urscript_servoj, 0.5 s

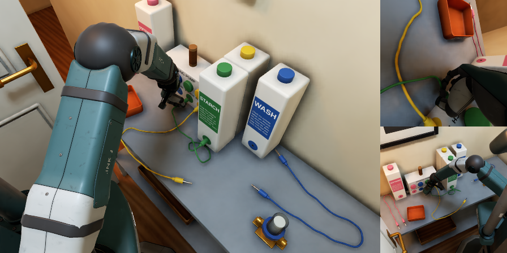R joints -62 54 87 15 -69, 374 536 32, 55 -15 -82, -42 80 -43, 0, tips 19 37 105, 22 52 107, 7 44 69. Torso joints 705. Base. Camera 234 -94 760, 16 58 -80, 96 -28 -1
servoj([-1.0818, 0.9449, 1.5127, 0.2634, -1.1976])
rq_move(255)
set_thumb([0.019, 0.037, 0.105])
set_index([0.022, 0.052, 0.107])
set_middle([0.007, 0.044, 0.069])
set_torso([0.705])
set_base([0.000, 0.000, 0.0000])

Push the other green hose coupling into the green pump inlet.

servoj([-1.0715, 0.9524, 1.4892, 0.2700, -1.2119])
set_thumb([0.020, 0.053, 0.096])
set_index([0.022, 0.038, 0.097])
set_middle([0.007, 0.044, 0.064])
set_base([0.000, 0.000, 0.0002])
